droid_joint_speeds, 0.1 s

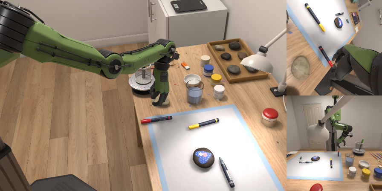R joints 42 16 40 -111 102, 499 -320 107, -18 47 -87, -58 -76 -29, 42, tips 15 18 124, 24 76 125, 6 76 125, -10 40 66. Torso joints 804. Camera -302 -896 980, 59 47 -66, 58 -81 -5

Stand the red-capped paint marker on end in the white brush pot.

[0.03, -0.03, -0.46, -0.09, 1.24, 0.56, 0.000, 0.000, 0.000, 0.000, 0.000, 0.000, 0.000, 0.000, 0.000, 0.000, 0.000, 0.000, 0.000]
